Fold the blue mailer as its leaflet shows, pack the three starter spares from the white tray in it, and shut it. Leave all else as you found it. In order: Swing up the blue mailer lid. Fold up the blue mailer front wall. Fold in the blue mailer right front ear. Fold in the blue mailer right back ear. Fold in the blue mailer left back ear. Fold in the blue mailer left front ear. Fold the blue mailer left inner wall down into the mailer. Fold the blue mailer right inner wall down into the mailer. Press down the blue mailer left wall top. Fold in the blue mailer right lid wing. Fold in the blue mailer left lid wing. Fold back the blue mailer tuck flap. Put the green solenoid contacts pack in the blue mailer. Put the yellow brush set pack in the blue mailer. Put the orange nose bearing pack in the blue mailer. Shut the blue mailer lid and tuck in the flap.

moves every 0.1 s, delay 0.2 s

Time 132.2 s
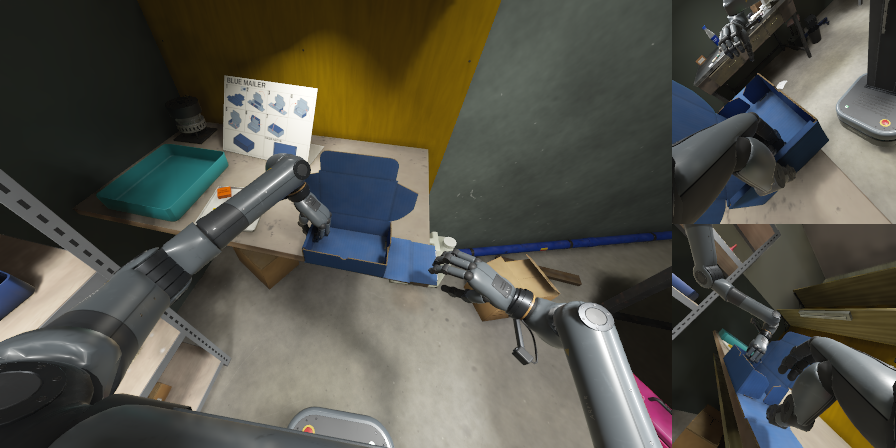C548 R564637315444563553454422543047t517515623i526578625m506579625r485579621e585617196 L485643361486599505408485537004t517465623i524443624m506446624r487450620e425595296 E508548

R498536502504506504500e481507505 L501500497501502500500
R500523504e489505506 L501500499
hold
hold
R500499499
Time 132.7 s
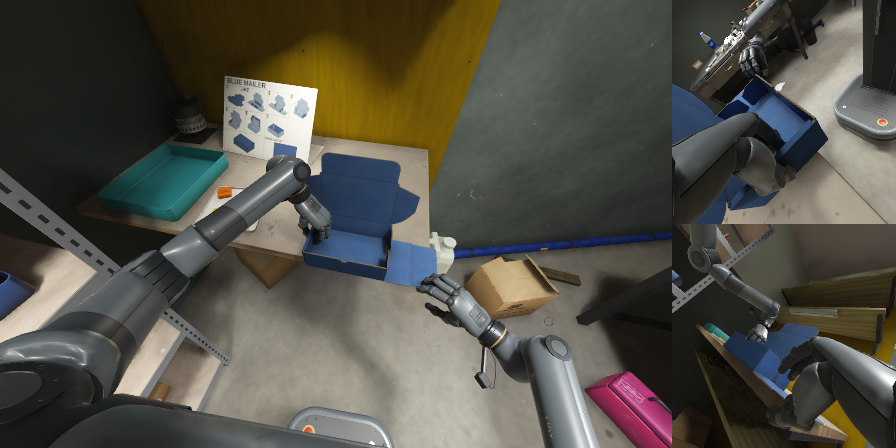C548 R562652315445557561462418543047t517515623i526578625m506579625r485579621e576621196 L485643359486599506409485539004t517465623i524443624m506446624r487449621e425595295 E508548

hold
R500500500500501500500
R502500504
R504501510
R506501520
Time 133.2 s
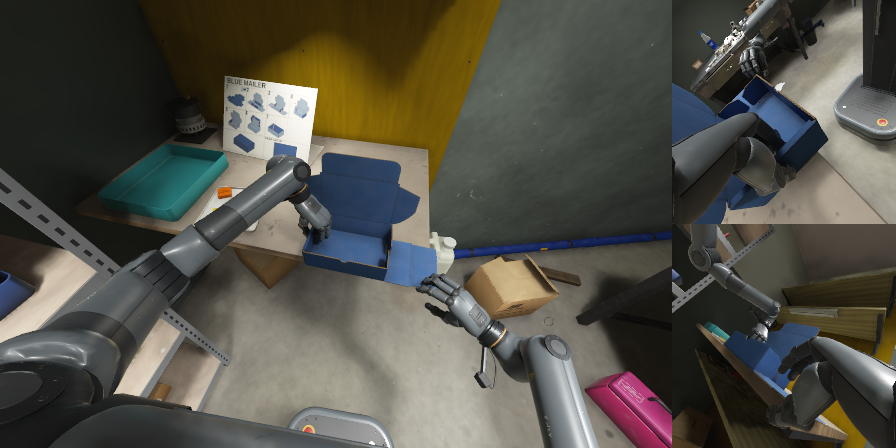C548 R562652315446557562462418543047t517515623i526578625m506579625r485579621e576621197 L485643360486599506409485539004t517465623i524443624m506446624r487449621e425595295 E508548

R506501530
R504492527
R500477513
R497467503500499500500
R494465503500498500500 L499499498500500500500
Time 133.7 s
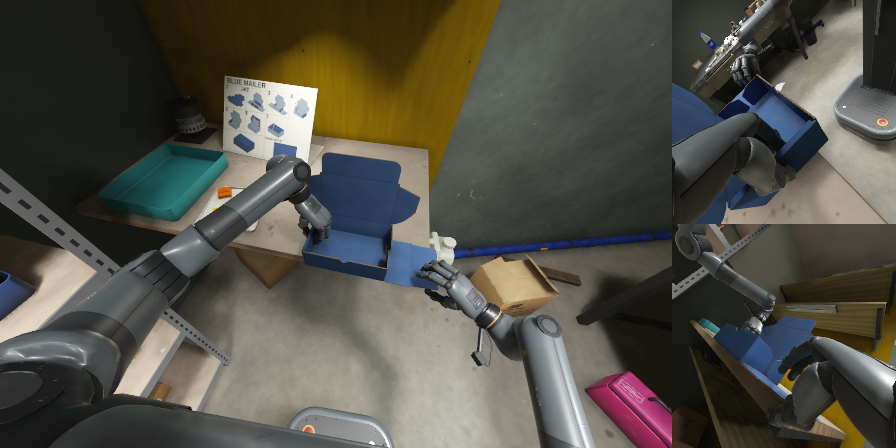C548 R564649326446557562462418543047t517515623i526578625m506579625r485579621e580622205 L485643359486599506409485539004t517465623i524443624m506446624r487449621e425595295 E508548

R491467508500495499500e516496506
R488469511500492499500e519496514
R485471511499491499500e518496518
R480473510499491499500
R476475509499491498500
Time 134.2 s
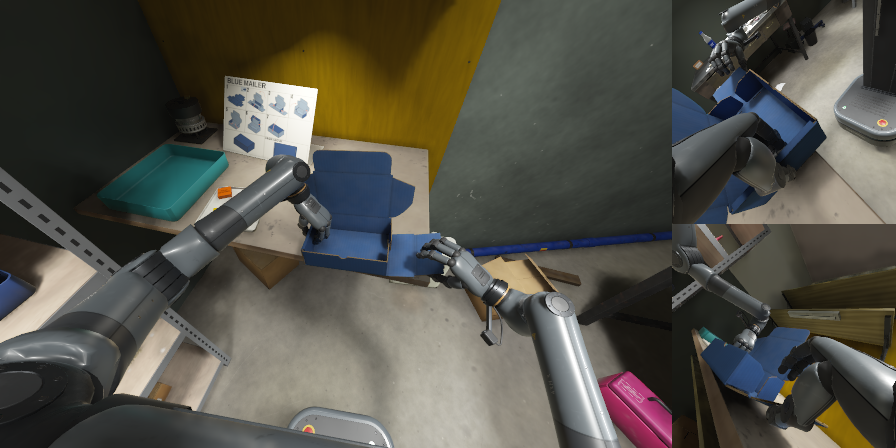C548 R559630331440559555457419540049t516513623i526578625m506579625r485579621e588620210 L485643359486599506409485539005t518466623i524443624m506446624r487450620e424595295 E508548

R473478508498492498500t501503500
R471482509498494498500
R469486510498495497500 L501500500
R467490510498497496500t500503500 Lt501474489
R466495509498499496500
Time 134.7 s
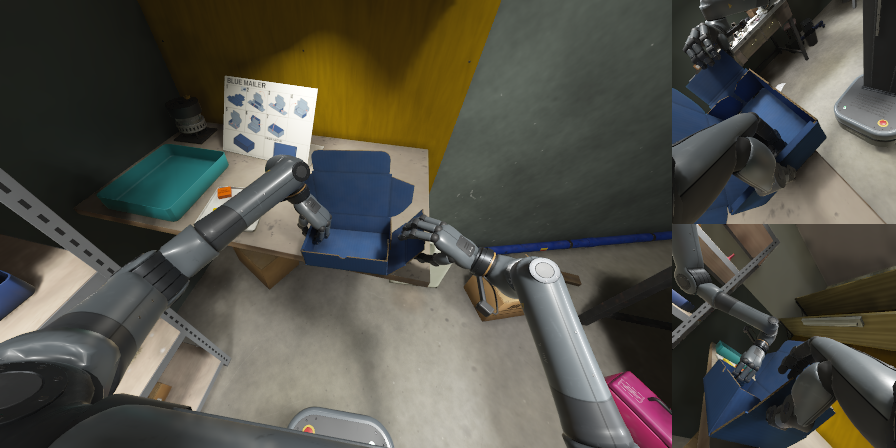C548 R543619336436563544448423536048t517514623i526578625m506579625r485579621e594618222 L485643359486599506409485539005t518466623i524443624m506446624r487450620e425595295 E508548

R483499504t500503500
R512502497500500501500
R533506493501500502500
R539509493501500502500
R537512494501500501500
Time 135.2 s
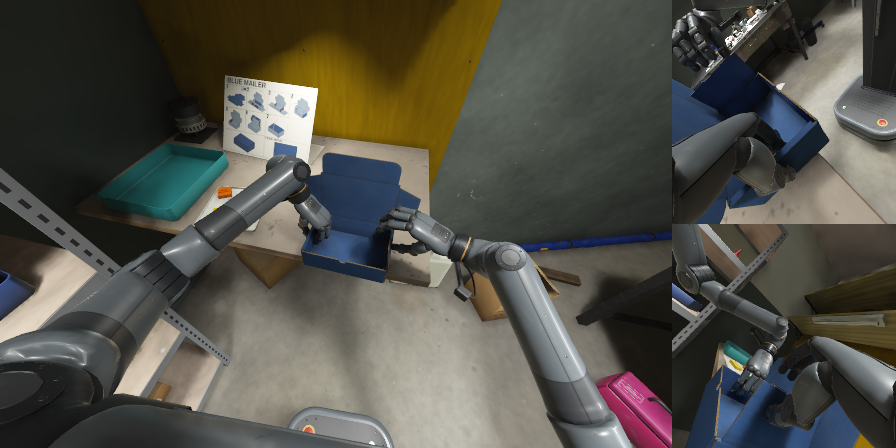C548 R542619337437565542446424536046t517516623i526578625m506579625r485579621e595618223 L485643359486599506409485539004t517466623i524444624m506446624r487449621e425595295 E508548

R534516495
R533516493t500500501
R535511490499499499500t500499500
R536507488499498498500
R536504487499497498500
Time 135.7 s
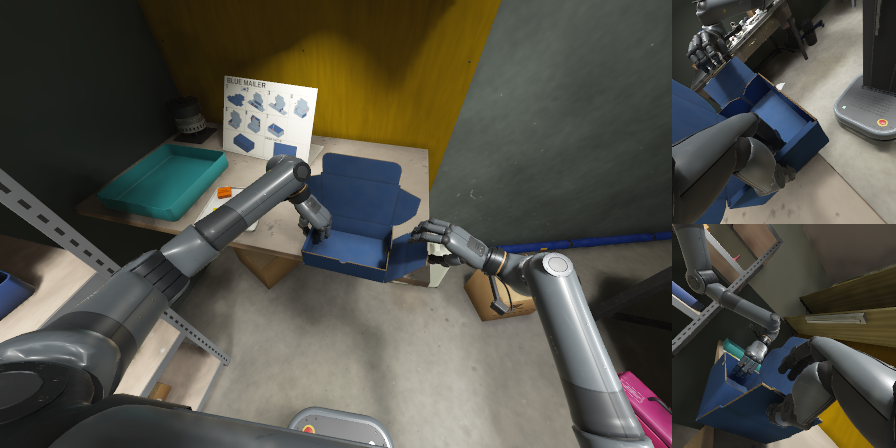C548 R560626333437565543446424536046t517516624i526578625m506579625r485579621e597617219 L485643359486599506409485539004t517466623i524444624m506446624r487449621e425595295 E508548

R528503490t500499500e512492497
R513501496499499499500e507495499
Re502499500
R499500500
hold
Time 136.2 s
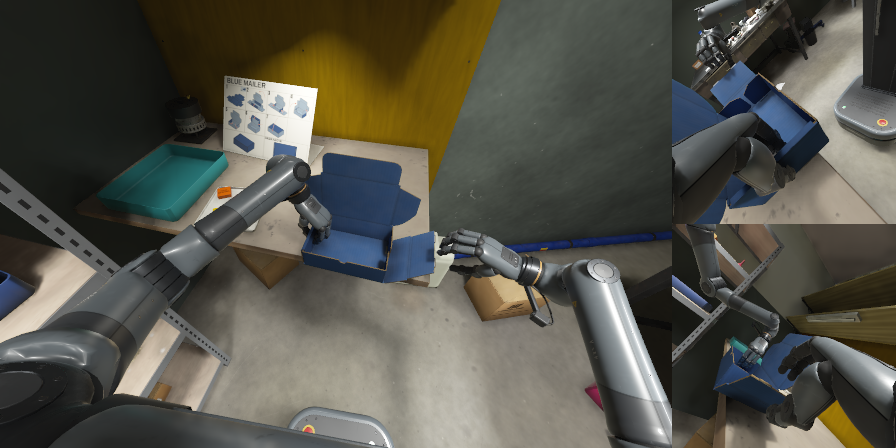C548 R573627328437567539443426535047t517515624i526578625m506579625r485579621e601614218 L485643359486599506409485539004t517466623i524444624m506446624r487449621e425595295 E508548

hold
R510514494
R518527490
R514531492500499501500
R505530497
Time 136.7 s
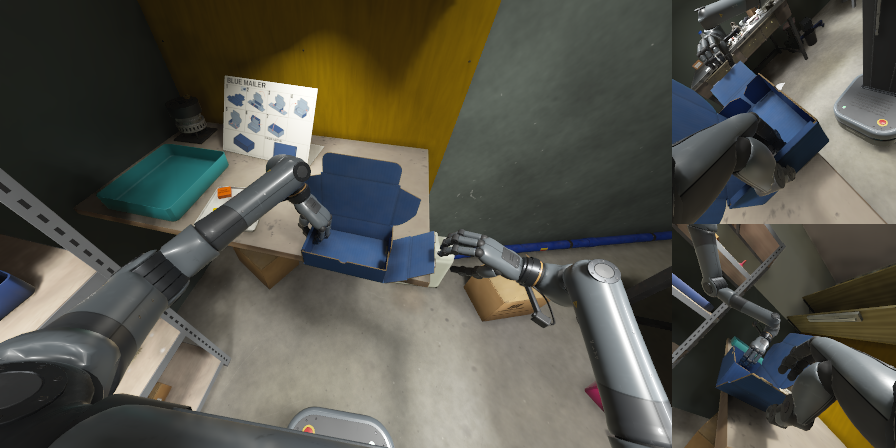C548 R576632327437567539443426535047t517515624i526578625m506579625r485579621e600615217 L485643359486599506409485539004t517466623i524444624m506446624r487449621e425595295 E508548

R490522503
R478511507
R473499510501497501500
R472491513502493503500
R472489516502491504500
